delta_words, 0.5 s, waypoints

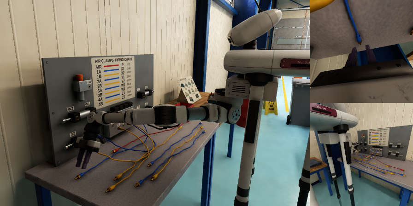R -336 525 896, -23 86 -45, 88 -1 -47, 26. Base. Camera 1443, 0 24 97, 100 -1 0

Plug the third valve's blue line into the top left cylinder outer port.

R left 2 down 40 away 5 cw 1 B500500500
